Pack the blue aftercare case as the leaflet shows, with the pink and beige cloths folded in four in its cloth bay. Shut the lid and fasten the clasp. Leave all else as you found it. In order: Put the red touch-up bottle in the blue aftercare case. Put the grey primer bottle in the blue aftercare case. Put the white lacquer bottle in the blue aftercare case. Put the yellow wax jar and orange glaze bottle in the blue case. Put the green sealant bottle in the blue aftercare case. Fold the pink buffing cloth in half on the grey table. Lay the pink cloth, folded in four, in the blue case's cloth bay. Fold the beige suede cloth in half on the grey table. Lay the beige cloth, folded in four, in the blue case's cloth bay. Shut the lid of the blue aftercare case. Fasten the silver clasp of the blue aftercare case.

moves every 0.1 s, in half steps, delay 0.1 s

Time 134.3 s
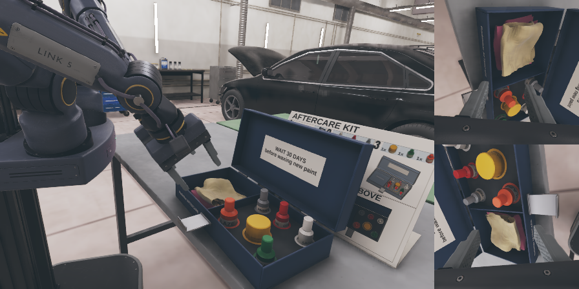C518 R503555378541583536423553465080e414471332 L486559407554584501575451545050e412457450

R573448530488500508500 L494504613460476514500
R579446532488500508500 L494504620459474516500
R579446532489498507500 L493504617459474516500
R578446531489498507500 L494502607463476514500
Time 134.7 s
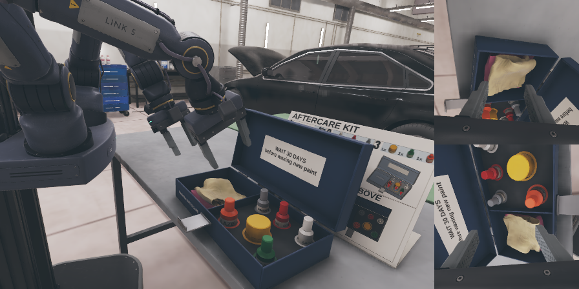C518 R519544384535589530420545460080e432468340 L485561431545588485568477569050e419448472

R579446532489498507500 L494500597469478514500
R578448534489498507500 L495500570478486508500
R578450534488498508500e589524548 L495500545486492504500
R582456532488498506500e595530557 L497500520493496502500
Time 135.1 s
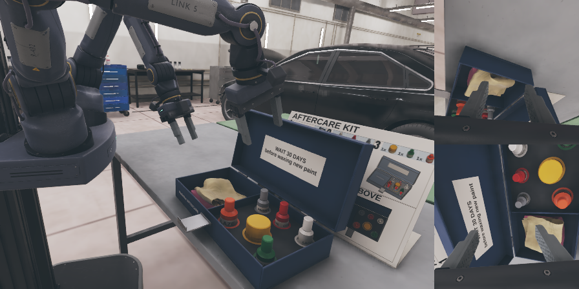C518 R537533391529593523418537455080e450471349 L485561450541587472559498581050e424446494

R585464534488498506500e595534570
R578474534491498505500
R568482531491500505500 L497498500
R548488523492500504500
